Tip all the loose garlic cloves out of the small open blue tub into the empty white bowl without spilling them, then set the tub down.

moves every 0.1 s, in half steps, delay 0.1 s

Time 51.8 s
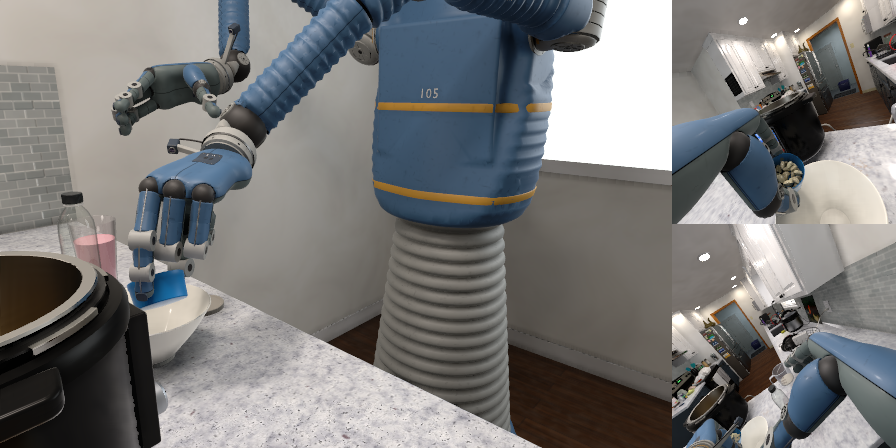C516 R413508504518546413402498478154t526483696i537667699m507668700r478668694e438396635 L440562402483591463507539592044t526475698i526382700m511428601r481431590e540446477

L504496501
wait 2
L503494503495502496500
L500492503491506492500e493540499
L495490506485510484500e492548504
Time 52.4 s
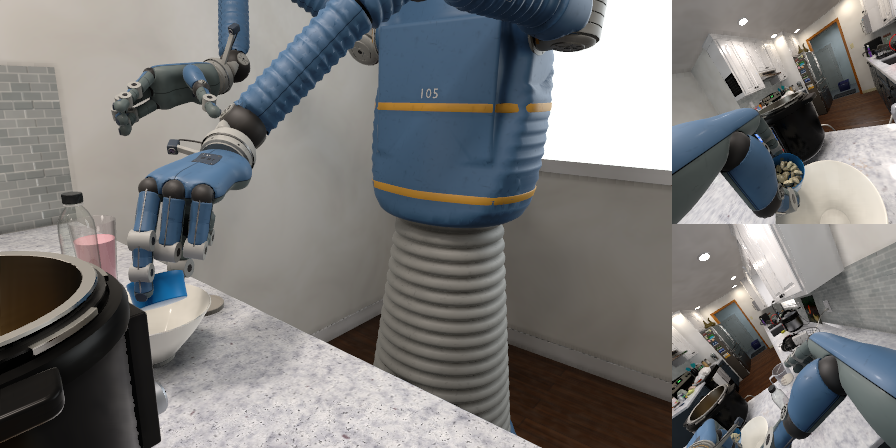C516 R413508504518546413402498478154t526483696i537667699m507668700r478668694e438396635 L440562402484591462508540592044t526475698i526382700m511428601r481431590e540446477

L492488506478514476500e496556502
L490490505474518472500e491562508
L489492507471522470500e488564511
L489496509471522470500e489568509
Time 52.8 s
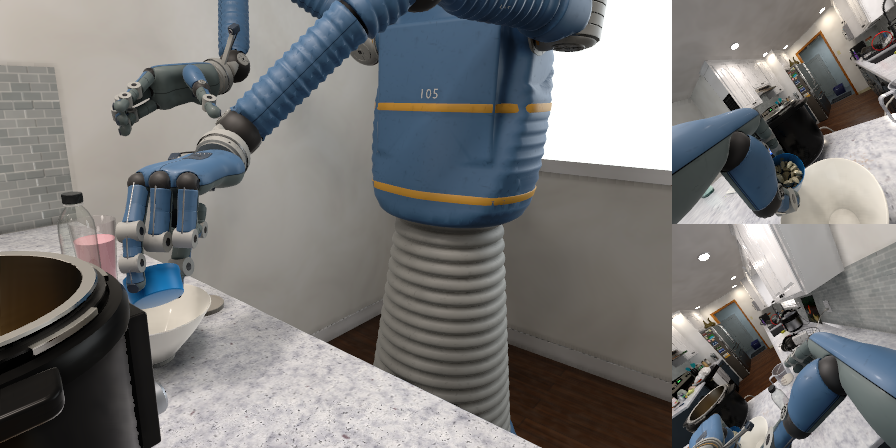C516 R413508504518546413402498478154t526483696i537667699m507668700r478668694e438396635 L438561402493587452521549585044t526475698i526382700m511428601r481431590e540450477

Re492508491 L488496511468522470500e494572508
L490498512471522470500e495570506
L491502511468522470500e498572509
L491502511471522470500e495566512
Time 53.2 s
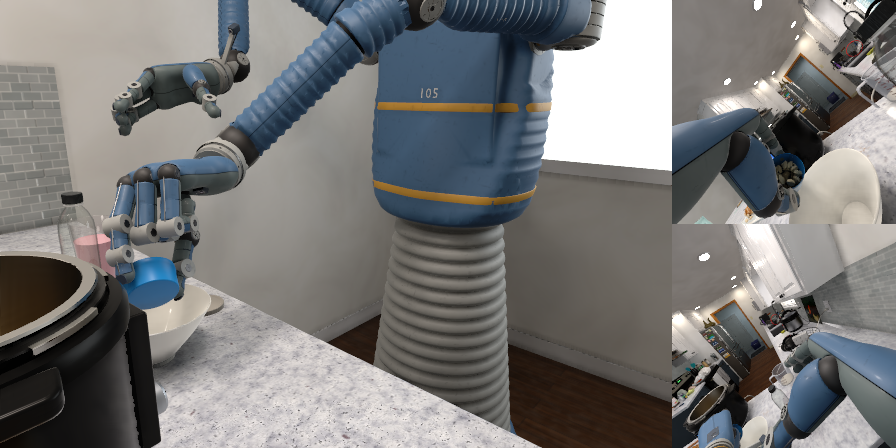C516 R413508504518546413402498478154t526483696i537667699m507668700r478668694e438396635 L436560403502578437542556571044t526475698i526382700m511428601r481431590e539458478

L492504512469522471500e495568512
L491506513469522471500e493562520
L493506515471522470500e494562516
L493508515471522470500e500560513
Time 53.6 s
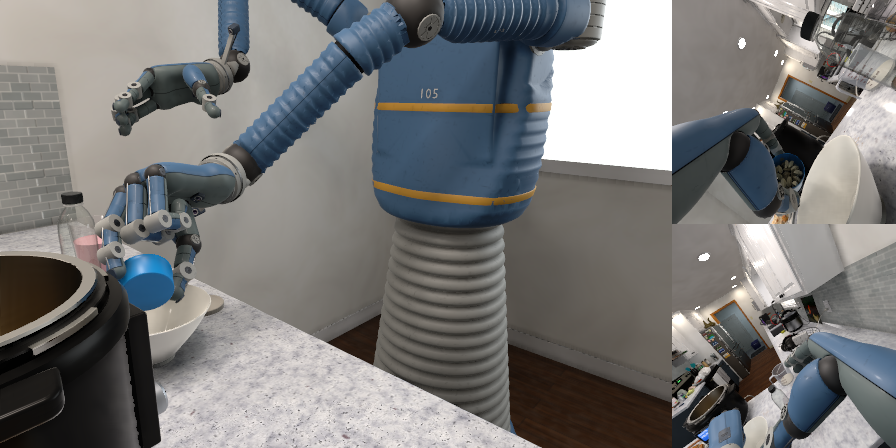C516 R413508504518546413402498478154t526483696i537667699m507668700r478668694e438396635 L434560404507564423561558554044t526475698i526382700m511428601r481431590e538465480

L494508516471522470500e502562507
L496510515469522468500e505562507
L496510515469522468500e501558511
L496510515471522470500e505552507
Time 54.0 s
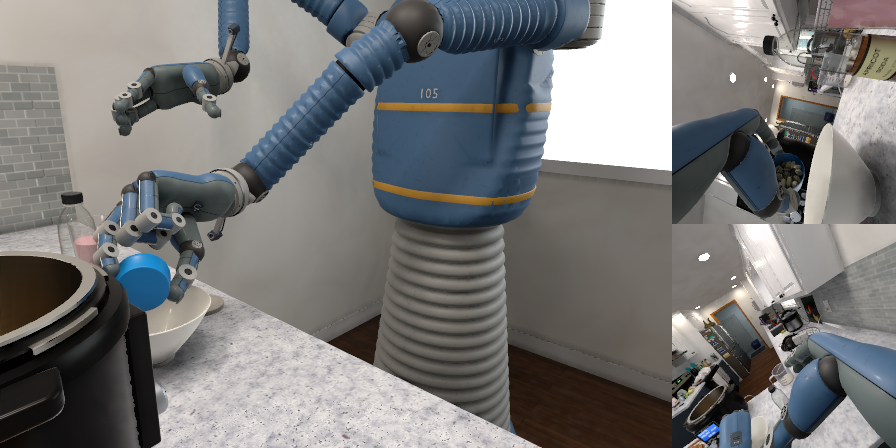C516 R413508504518546413402498478154t526483696i537667699m507668700r478668694e438396635 L432561406507548412577553535044t526475698i526382700m511428601r481431590e538471480

L496506515471522470500e507544504
L498502514471522470500e507534501
L500496513471522470500e510526495
L501494514471522470500e508520494
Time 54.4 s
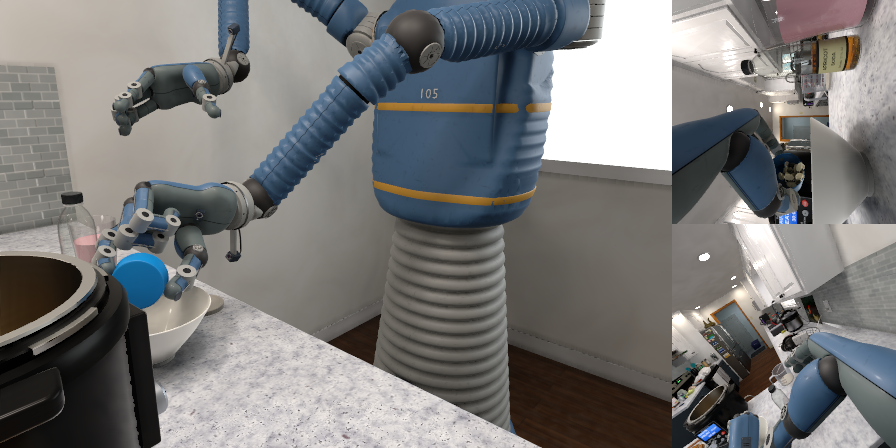C516 R413508504518546413402498478154t526483696i537667699m507668700r478668694e438396635 L430562408503530405590542516044t526475698i526382700m511428601r481431590e539476480

L501490514472522468500
L502488513472522468500
L502488513472522468500e505506488
L502490513471520470500e509506489
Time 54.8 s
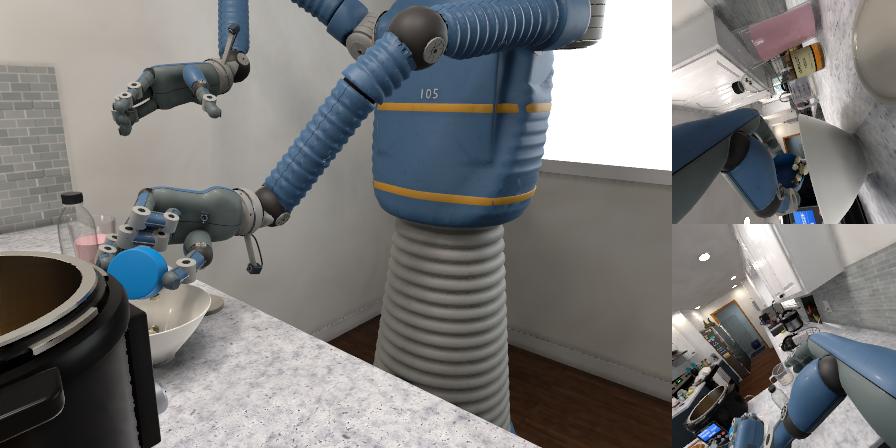C516 R413508504518546413402498478154t526483696i537667699m507668700r478668694e438396635 L429560410494513401597525498044t526475698i526382700m511428601r481431590e540475478

L504494511469520468500e506508492
L506500508469520468500
L508502506472520468500e506500492
L508504506473520470500e510506485
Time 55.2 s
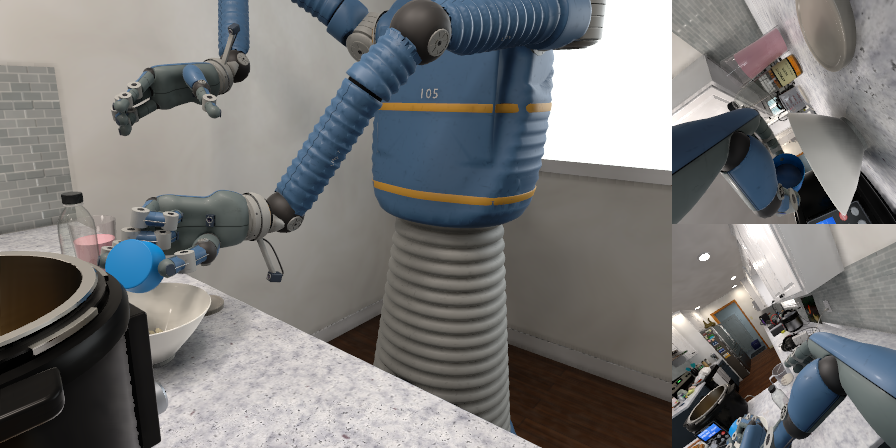C516 R413508504518546413402498478154t526483696i537667699m507668700r478668694e438396635 L429559412483496402598504483044t526475698i526382700m511428601r481431590e541472476

L509502505475518474500e513508482
L509500502480514480500
L506500502486510486500
hold
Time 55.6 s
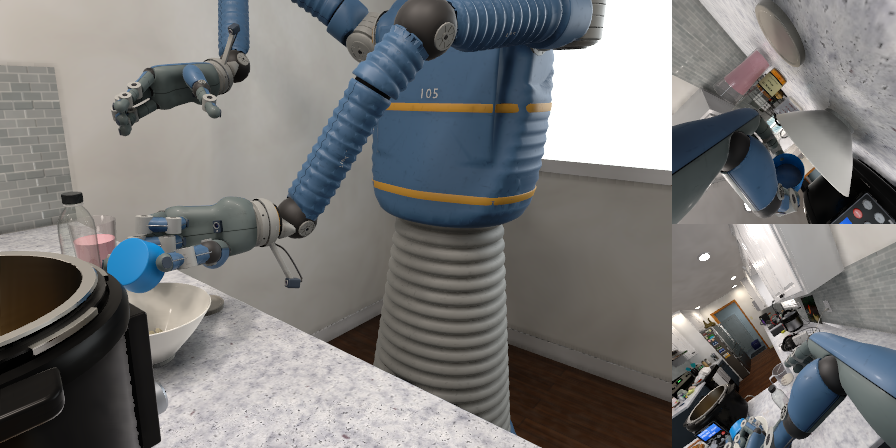C516 R413508504518546413402498478154t526483696i537667699m507668700r478668694e438396635 L429559413471486405595486473044t526475698i526382700m511428601r481431590e543471473

hold
L504496501
hold
hold
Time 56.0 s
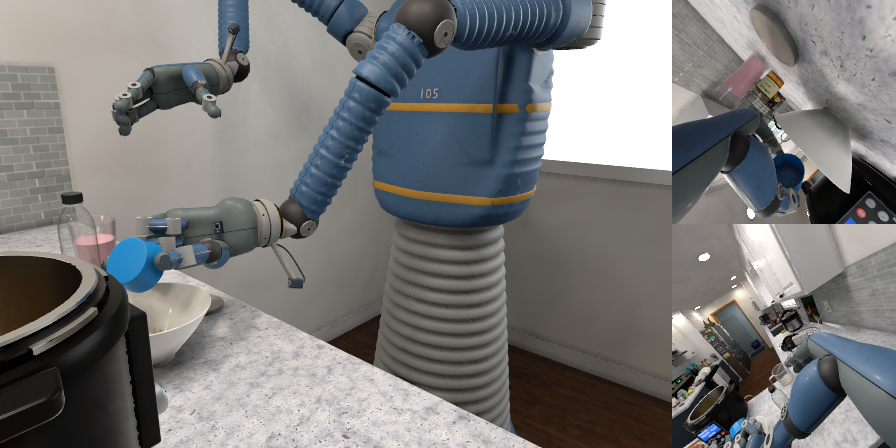C516 R413508504518546413402498478154t526483696i537667699m507668700r478668694e438396635 L429559413470485406595483472044t526475698i526382700m511428601r481431590e542470473

hold
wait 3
L504494501505496504500
L502494501511494509500
L502492501519488518500
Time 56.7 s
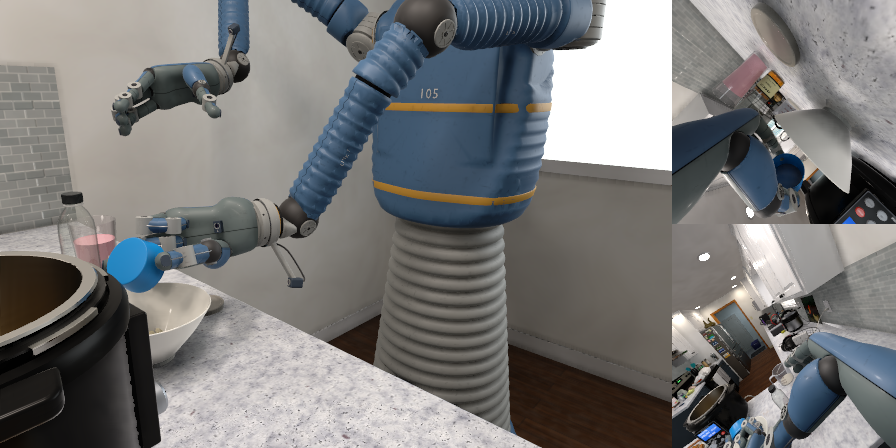C516 R413508504518546413402498478154t526483696i537667699m507668700r478668694e438396635 L429559413471486405595484473044t526475698i526382700m511428601r481431590e542470473

L499492502523484525500
L499490502527480530500
L496490502528478532500
L499488502530480533500
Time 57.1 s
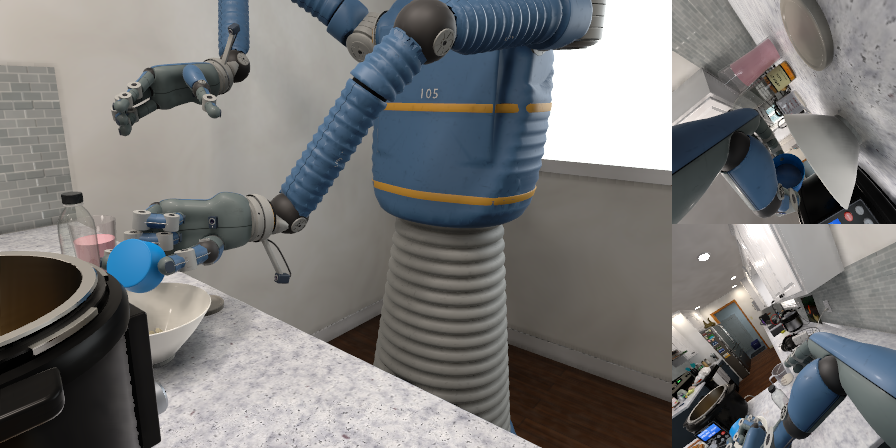C516 R413508504518546413402498478154t526483696i537667699m507668700r478668694e438396635 L429559413482496402598502482044t526475698i526382700m511428601r481431590e542472474

L500490503530480533500
L506488500528480532500
L508488496528480532500
L517488496528480532500e507524498
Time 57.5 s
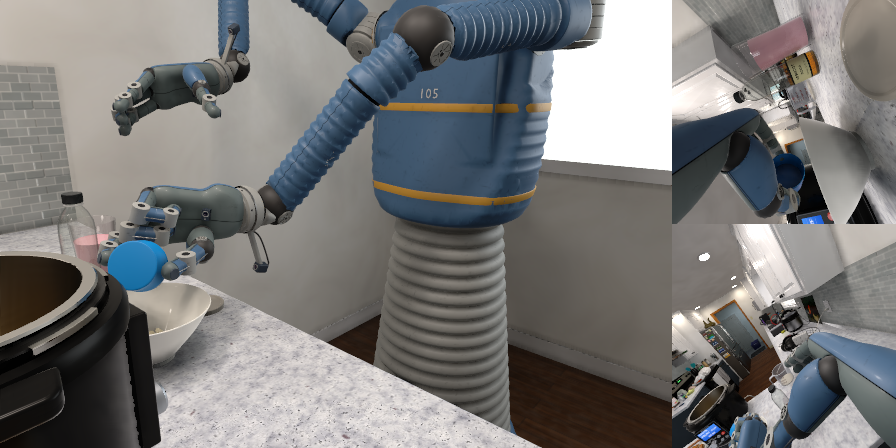C516 R413508504518546413402498478154t526483696i537667699m507668700r478668694e438396635 L429559413494512401597523497044t526475698i526382700m511428601r481431590e542475475

L522490495528480532500
L532490493528480532500
L539490491528480532500
L546488489528480532500
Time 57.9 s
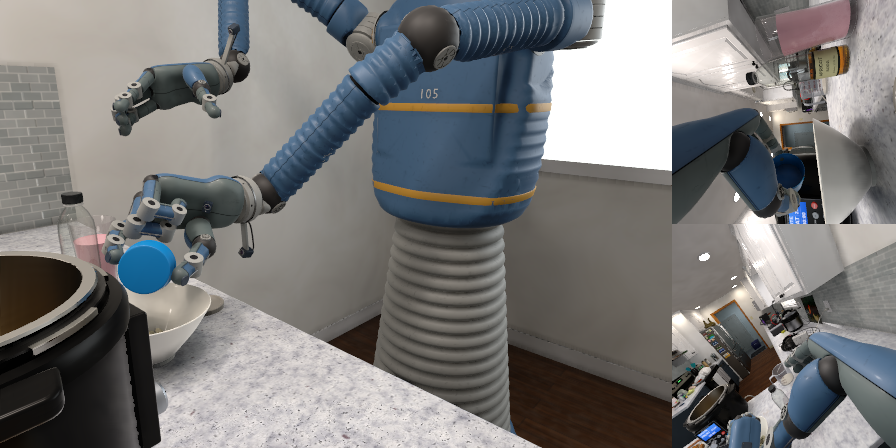C516 R413508504518546413402498478154t526483696i537667699m507668700r478668694e438396635 L433558412502529404591540514044t526475698i526382700m511428601r481431590e544476472

L550488487528478532500
L554488486528478532500
L560488485528478532500
L565490485529478530500
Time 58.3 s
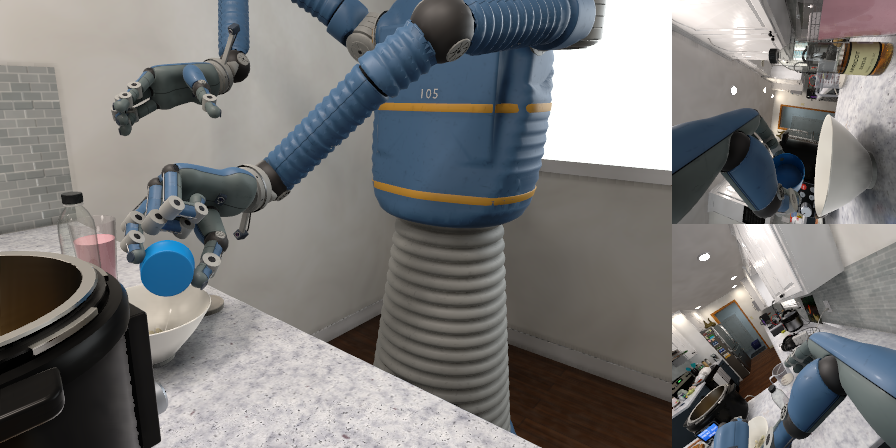C516 R413508504518546413402498478154t526483696i537667699m507668700r478668694e438396635 L441558411505546411579552532044t526475698i526382700m511428601r481431590e548472466

L568490485529478530500e539498454
L571490481529476530500e546498452
L574490481529476530500e550500451
L576492478529476530500e557498449
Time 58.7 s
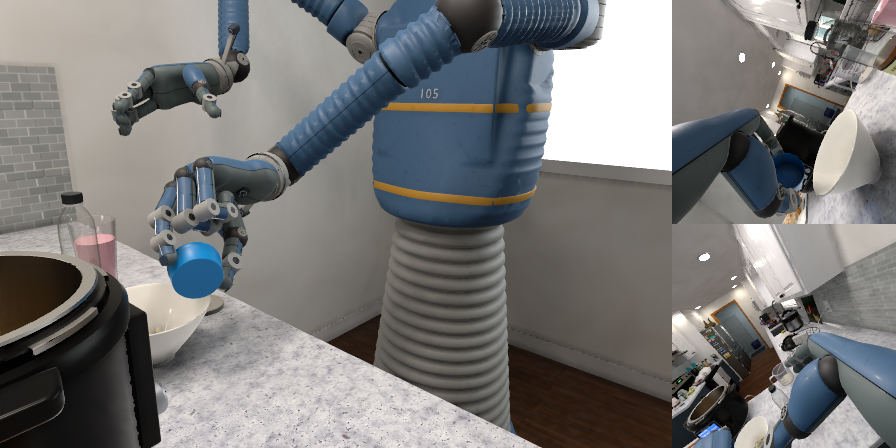C516 R413508504518546413402498478154t526483696i537667699m507668700r478668694e438396635 L452558409505562422563559551044t526475698i526382700m511428601r481431590e556469456

L578492480529476530500e564500447
L581492479529478530500
L579492481529478530500
L581494479531478529500
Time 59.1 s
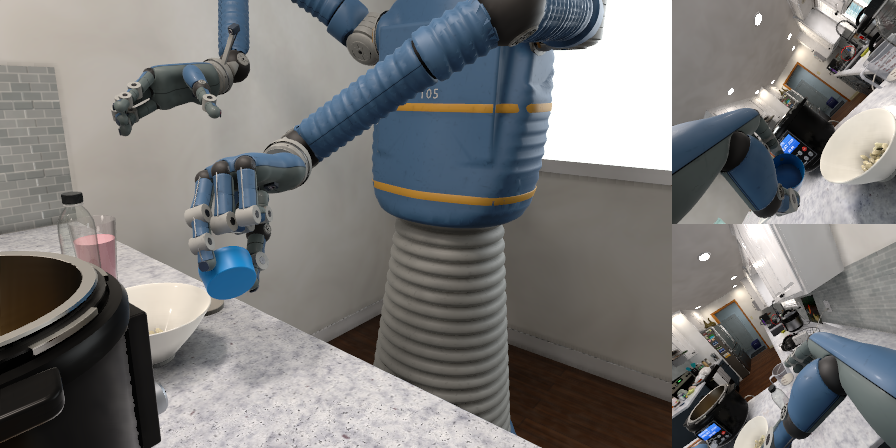C516 R413508504519546413402498478154t526483696i537667699m507668700r478668694e438396635 L464558406501576435544558568044t526475698i526382700m511428601r481431590e568467445

L579496481531476529500
L579498481531476529500
L577500481531478529500e579516460
L574510481531478529500
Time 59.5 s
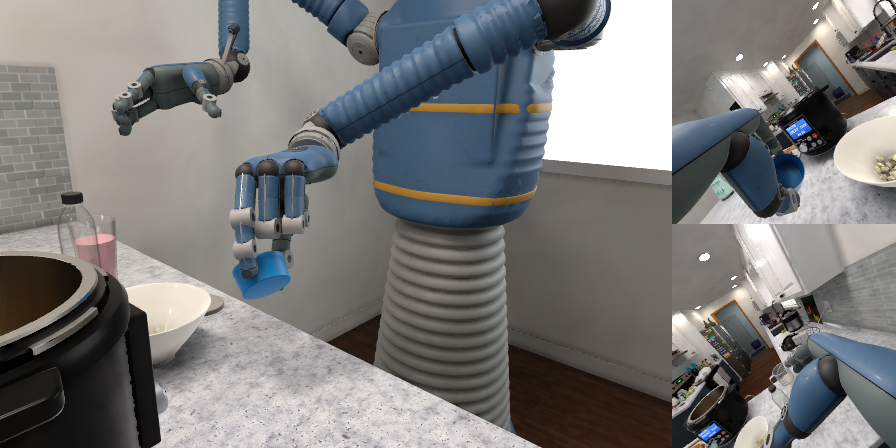C516 R413508504518546413402498478154t526483696i537667699m507668700r478668694e438396635 L477558404493586449524551583044t526475698i526382700m511428601r481431590e583466436

L572520483531478529500
L570534483531478532500
L567542483531478532500
L561554484531478532500
